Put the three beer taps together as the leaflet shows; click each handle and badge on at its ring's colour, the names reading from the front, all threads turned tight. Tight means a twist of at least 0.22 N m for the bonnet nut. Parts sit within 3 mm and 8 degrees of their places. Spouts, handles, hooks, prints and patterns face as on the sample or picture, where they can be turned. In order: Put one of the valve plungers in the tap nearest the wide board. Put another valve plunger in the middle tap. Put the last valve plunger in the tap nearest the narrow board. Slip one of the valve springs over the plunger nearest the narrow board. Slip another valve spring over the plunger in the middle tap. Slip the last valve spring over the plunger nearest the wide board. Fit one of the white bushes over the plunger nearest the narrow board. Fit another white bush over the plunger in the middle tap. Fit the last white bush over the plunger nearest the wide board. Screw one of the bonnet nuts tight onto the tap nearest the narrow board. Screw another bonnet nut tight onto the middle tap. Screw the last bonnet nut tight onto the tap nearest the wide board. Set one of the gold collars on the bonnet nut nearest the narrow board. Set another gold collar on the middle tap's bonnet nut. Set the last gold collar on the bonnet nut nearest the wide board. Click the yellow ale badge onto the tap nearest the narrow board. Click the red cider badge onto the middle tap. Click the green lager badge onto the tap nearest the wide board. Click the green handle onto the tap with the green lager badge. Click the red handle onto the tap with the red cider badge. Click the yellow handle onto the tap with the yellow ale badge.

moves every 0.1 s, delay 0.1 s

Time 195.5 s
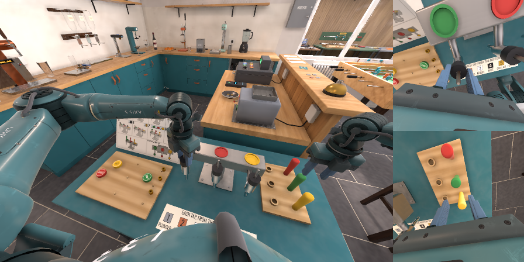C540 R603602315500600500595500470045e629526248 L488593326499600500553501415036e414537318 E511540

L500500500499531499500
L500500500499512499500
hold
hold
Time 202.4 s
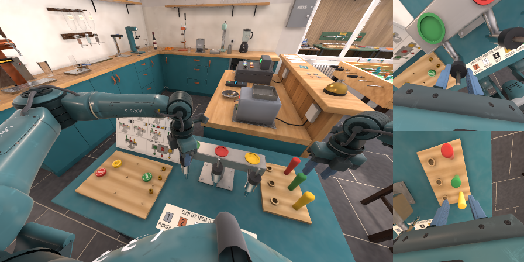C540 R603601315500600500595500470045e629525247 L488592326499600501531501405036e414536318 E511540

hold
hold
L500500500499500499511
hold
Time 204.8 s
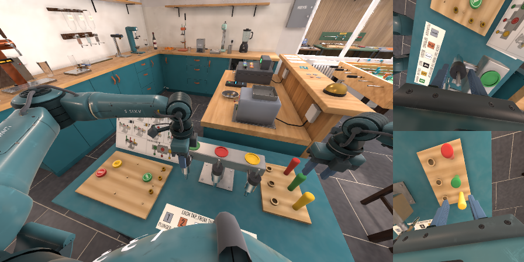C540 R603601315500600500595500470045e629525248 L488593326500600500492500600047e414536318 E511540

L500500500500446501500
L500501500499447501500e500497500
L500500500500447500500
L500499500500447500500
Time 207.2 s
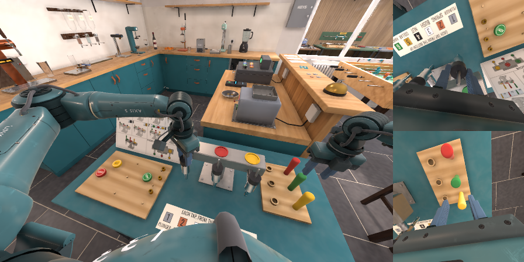C540 R603601315500600500595500470045e629525248 L488593326500600500447500585036e414536318 E511540

L499500500500553499500
L499500500500553499500e498496499
L499500500500554499500
L499500500500553499500
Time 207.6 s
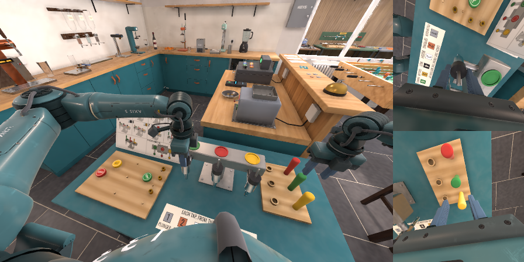C540 R603601315500600500595500470045e629525248 L488593326500600500533500595036e414535318 E511540

L499500500500553499500
L499500500500553499500
L499500500500553500500
L499500500500553499500
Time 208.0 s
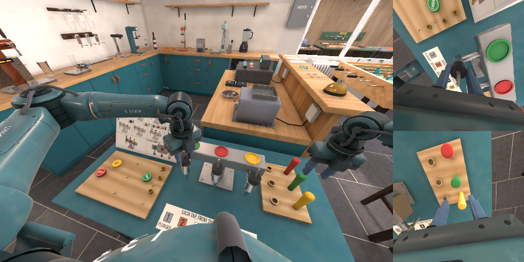C540 R603601315500600500595500470045e629525248 L488593326500600500590500544036e414536318 E511540

L499500500500553499500
L499500500500553499500e498498499
L499500500500550499500
L499500500500532499500
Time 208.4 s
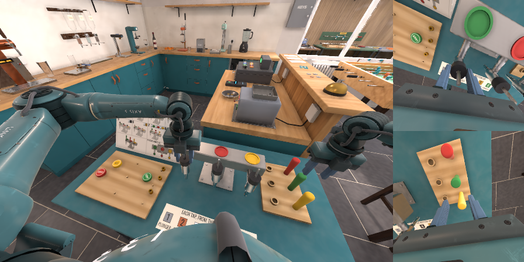C540 R603601315500600500595500470045e629525248 L488593326499600500595501469036e414536318 E511540

hold
L499499500499502499500
hold
hold
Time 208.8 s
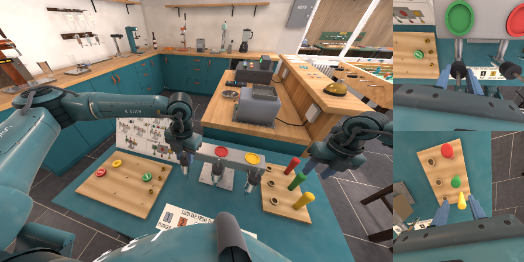C540 R603601315500600500595500470045e629525248 L488593326499600500587501451036e414536318 E511540

L499499500499508499500
L499499500499515499500
L500499500499512499500
hold
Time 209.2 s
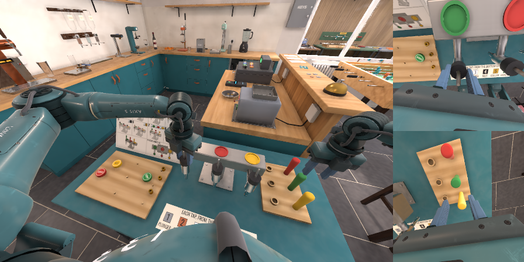C540 R603601315500600500595500470045e629525248 L488593326499600500580501440036e414536318 E511540

hold
hold
L499499500499508499500
L499499500499516499500
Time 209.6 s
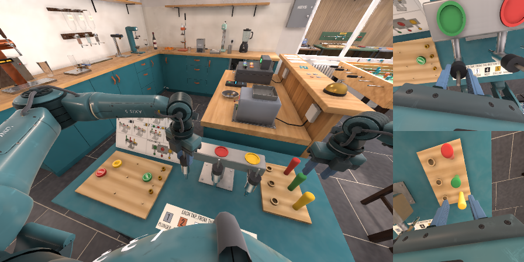C540 R603601315500600500595500470045e629525248 L488593326499600500578501437036e414536318 E511540

L499499500499512499500
hold
L500499500499501499500
hold
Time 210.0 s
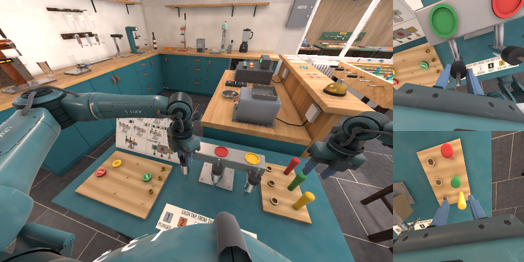C540 R603601315500600500595500470045e629525248 L488593326499600500568501427036e414536318 E511540

L500499500499501499500
L500499500499508499500
L499499500499515499500
L500499500499512499500
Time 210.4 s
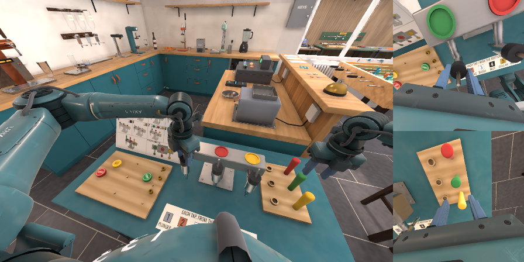C540 R603601315500600500595500470045e629525248 L488593326499600500559501420036e414536318 E511540

hold
hold
L500499500499509499500
L500499500499516499500
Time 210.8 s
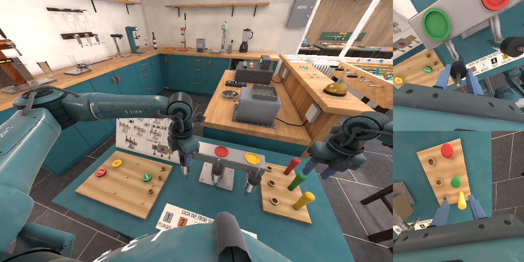C540 R603601315500600500595500470045e629525248 L488593326499600501552501415036e414536318 E511540

L500499500499512499500
L500499500499505499500
hold
hold
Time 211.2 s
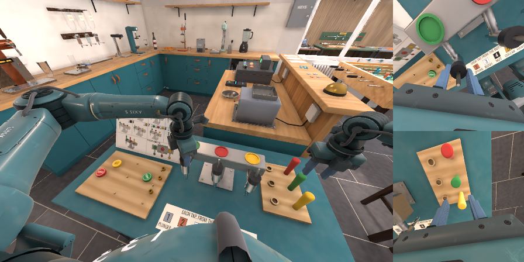C540 R603601315500600500595500470045e629525248 L488593326499600501542501409036e414537318 E511540

L500499500499505499500
L500499500499510499500
L500499500499508499500
hold
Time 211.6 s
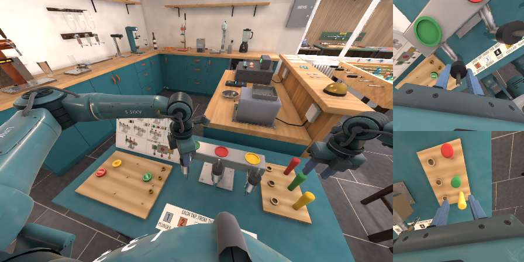C540 R603601315500600500595500470045e629525248 L488593326499600501534501406036e414537318 E511540

hold
L500499500499500499511
hold
hold
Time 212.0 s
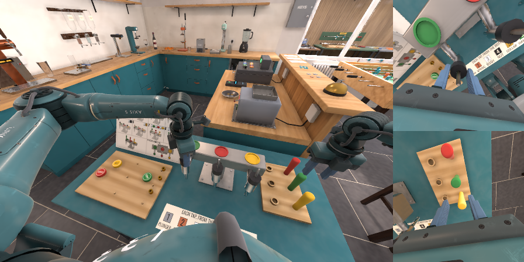C540 R603601315500600500595500470045e629525248 L488593326500600500533500406047e414537318 E511540

hold
L500501500500498500500
L500500500500486500500e501497500
L500500499500473500500
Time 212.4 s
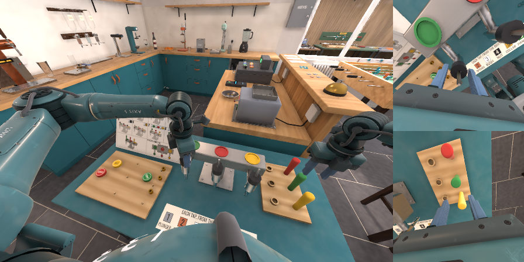C540 R603601315500600500595500470045e629525248 L488593326500600500540500409047e414537318 E511540

L500500499500466500500
L499501500499467500500
L500500501499479500500
L500500500
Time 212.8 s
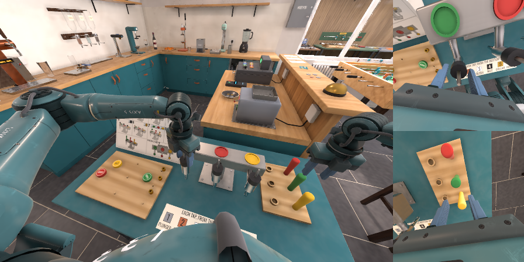C540 R603601315500600500595500470045e629525248 L488593326500600500574500432047e413537318 E511540

hold
L500500500500500501460
L500500500500500500460
L500500500500500500460
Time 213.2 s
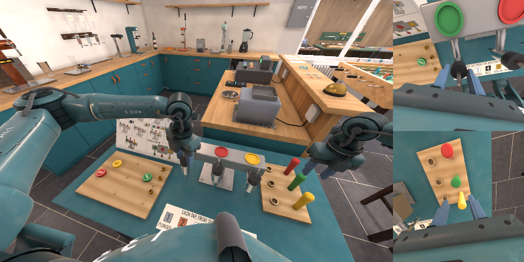C540 R603601315500600500595500470045e629525248 L488593326500600499576500435036e414537318 E511540

hold
L499500500500502500500
L499500500500509500500
L499500500500515500500
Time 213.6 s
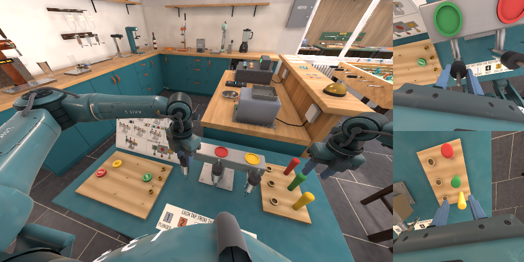C540 R603601315500600500595500470045e629525248 L488593326500600499572500431036e414537318 E511540

L499500500501512500500
hold
hold
L499500500500509500500
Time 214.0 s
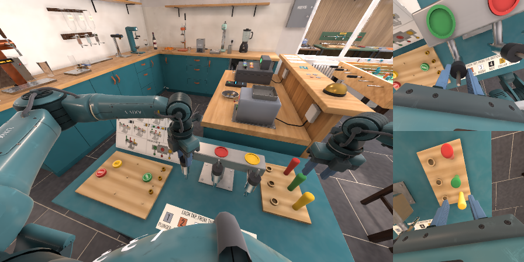C540 R603601315500600500595500470045e629525248 L488593326500600500564500424036e414537318 E511540

L499500500500516500500
L499500500500513500500
hold
hold
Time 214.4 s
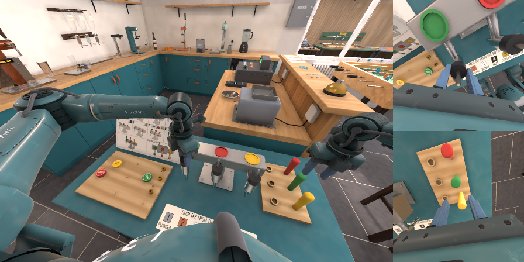C540 R603601315500600500595500470045e629525248 L488593326500600499552500414036e414537318 E511540

L499500500500500500511
hold
hold
hold
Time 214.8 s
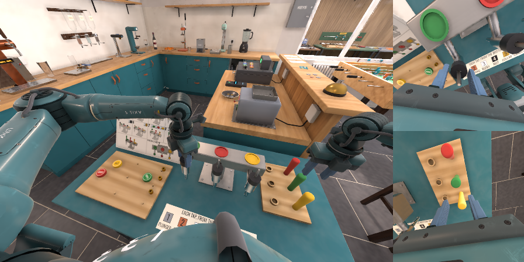C540 R603601315500600500595500470045e629525248 L488593326500600499552500414047e414537318 E511540

L501499500500497500500
L501499500500478500500e500497501
Re501503498 L500500500500457500500
L500500500500447501500
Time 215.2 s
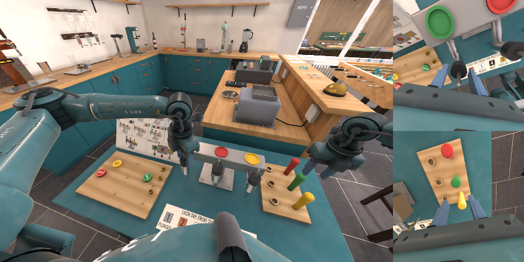C540 R603601315500600500595500470045e629525248 L488593326500600500576500435047e414537318 E511540

L500500500500446501500e500498500
L500500500500445500500
L500501500500445500500
L500500500500445501500
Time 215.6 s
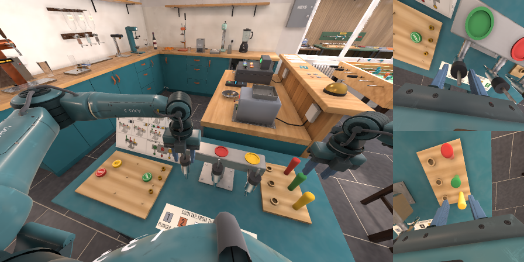C540 R603601315500600500595500470045e629525247 L488593326500600500600500509047e414536318 E511540

L500500500500446501500
L500500500500446500500e501499500
L500500500500446500500
L500500500500445500500
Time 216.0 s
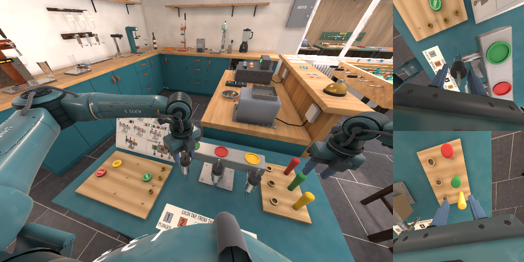C540 R603601315500600500595500470045e629526248 L488593326500600500563500578047e414536318 E511540

L500500500500445501500
L500500500500445501500e501498500
L500500500500445500500
L500500500500446500500
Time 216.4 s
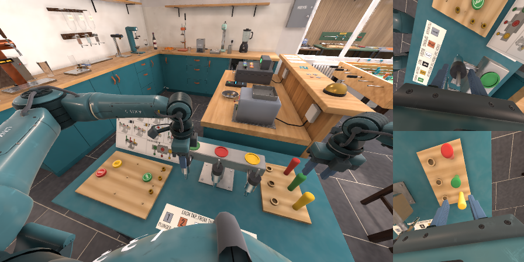C540 R603601315500600500595500470045e629526247 L488593326500600500487500599047e414536318 E511540

L500500500500445500500
L500500500500445501500e499498500
L500500500500445501500
L500500500500446500500
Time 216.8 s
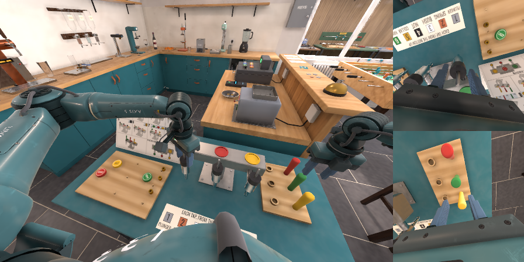C540 R603601315500600500595500470045e629526247 L488593326500600500419500559047e414536318 E511540

L500500500500446500500
L500500500500446500500e501499500
L500500500500445501500
L500500500499446501500
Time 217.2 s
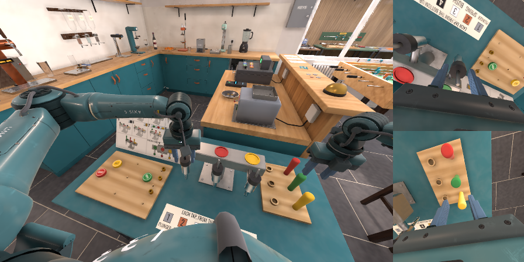C540 R603601315500600500595500470045e629526247 L488593326500600500402500482047e414536318 E511540

L500500500500446500500
Re500501500 L500500500500445500500e500497500
L500500500500449500500
L500500500500468500500
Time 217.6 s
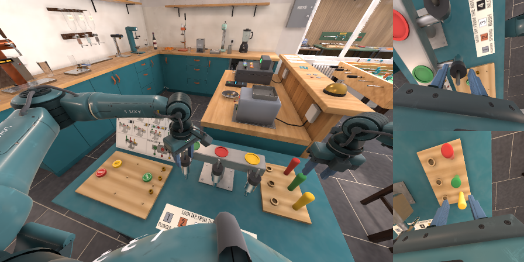C540 R603601315500600500595500470045e629526248 L488593326500600500442500418047e414535318 E511540

hold
L500500500500498500500
L500500500500500500460
L500500500500500500460
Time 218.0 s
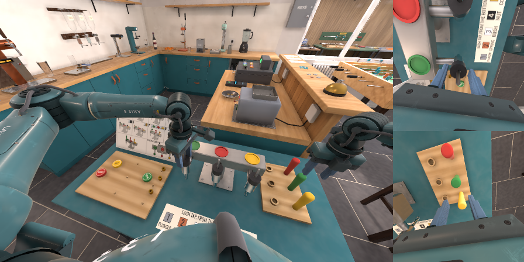C540 R603601315500600500595500470045e629526247 L488593326500600500452500412045e413536318 E511540

L500500500500500500460
L500500500499500500462
L500500500499504500500
L500500500500523500500
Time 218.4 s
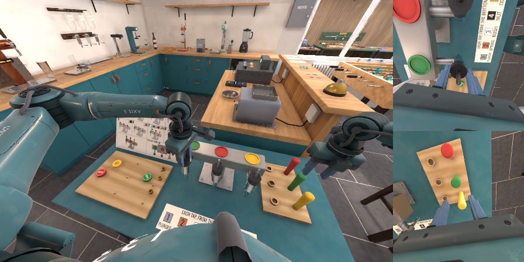C540 R603601315500600500595500470045e629526248 L488593327501600500450500413037e413536318 E511540

L500500500500544500500
L500500499500554500500
L500500499500557500500
L500500499500557500500e499498500
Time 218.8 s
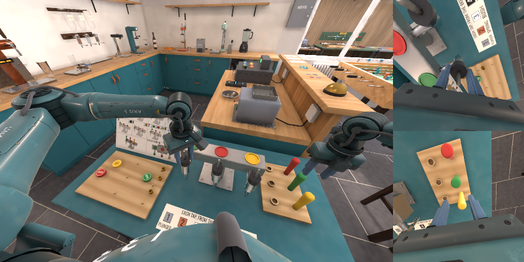C540 R603601315500600500595500470045e629526247 L488593326500600500405500468037e414536318 E511540

L500500499500557499500
L499500499500556499500
L499500499500557499500
L499500499500557499500
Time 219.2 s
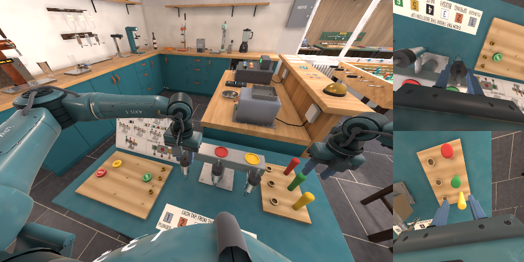C540 R603601315500600500595500470045e629526247 L488593326499600500412499548037e414536318 E511540

L499500499500557499500e498498499
L499500499499556499500
L499500499499556499500
L498500500499557499500
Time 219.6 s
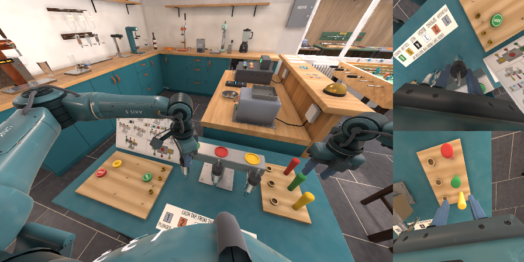C540 R603601315500600500595500470045e629526247 L488593326499600501476499597037e414536318 E511540

L498500500499557499500
L498499500499556500500
L498499500499553500500e500499499
L498499500499533500500
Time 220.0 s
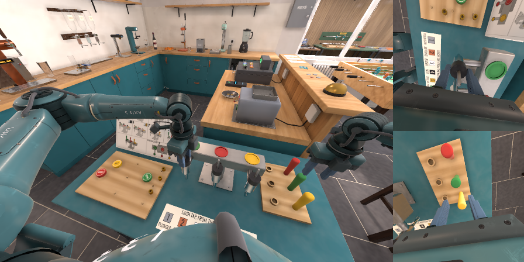C540 R603601315500600500595500470045e629526247 L488593326500600500554500584037e414537318 E511540

L498499501500512500500
hold
hold
L498499501500514501500
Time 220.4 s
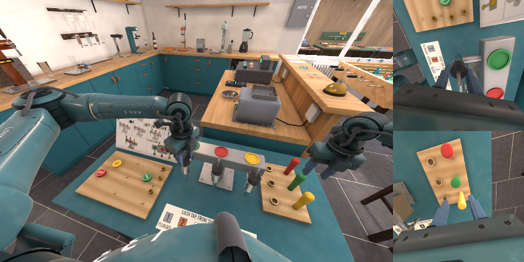C540 R603601315500600500595500470045e629526247 L488593326501600500563500577037e413536318 E511540

L498499501500526501500
L498499501500520500500
hold
hold
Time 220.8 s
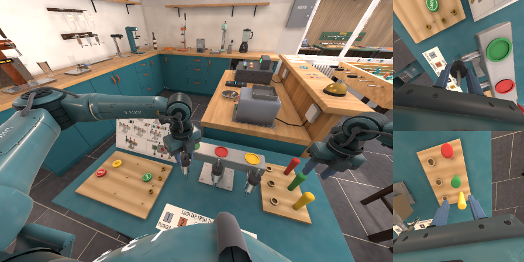C540 R603601315500600500595500470045e629526247 L488593326500600500581500558037e413537318 E511540

hold
L499499501500514501500
L499499501500526500500
L499499501500520500500
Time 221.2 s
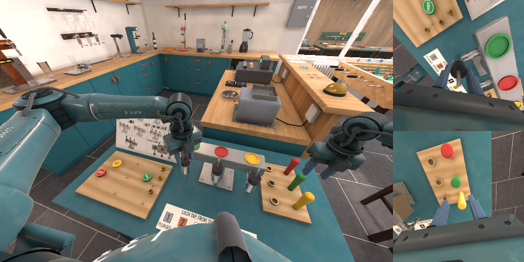C540 R603601315500600500595500470045e629526247 L488593326500600500591500542037e414537318 E511540

hold
hold
hold
L499499501500515500500e500497499
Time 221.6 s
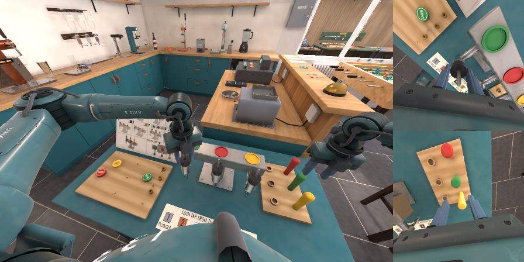C540 R603601315500600500595500470045e629526247 L488593326500600499593500536037e414537318 E511540

L499499501501527500500
L499499501501520500500
hold
L499499501500501500500
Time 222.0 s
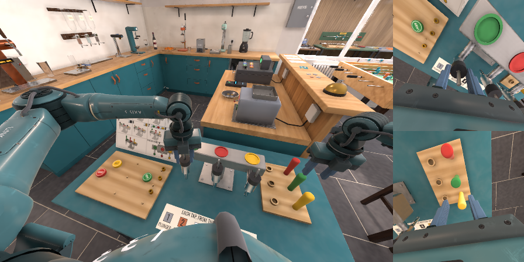C540 R603601315500600500595500470045e629526247 L488593326500600500599500511037e414536318 E511540

hold
hold
L499499501500514500500
L499499501500526500500
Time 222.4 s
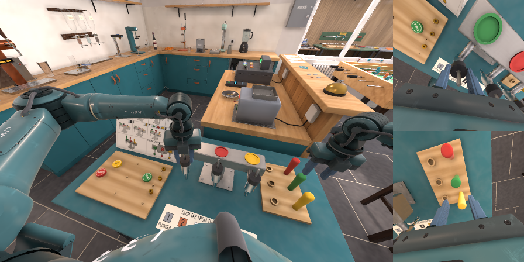C540 R603601315500600500595500470045e629526247 L488593326500600500600500502037e414537318 E511540

L499499501500519500500
L499499501500507500500
hold
hold
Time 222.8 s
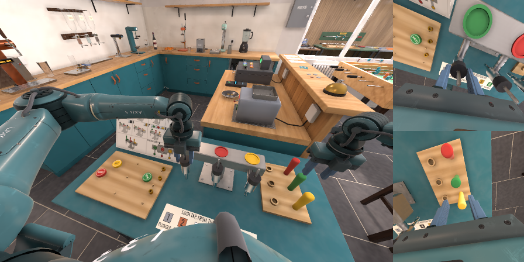C540 R603601315500600500595500470045e629526247 L488593326499600500599500484037e414537318 E511540

L499499501500514499500
L499499501500527499500
L500499501500521499500
hold
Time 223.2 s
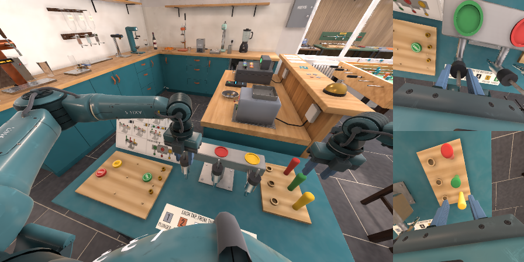C540 R603601315500600500595500470045e629526247 L488594326500600499592500462037e414537318 E511540

L499499500501503500500
hold
L499499500500502500500
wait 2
L499499500500501500512
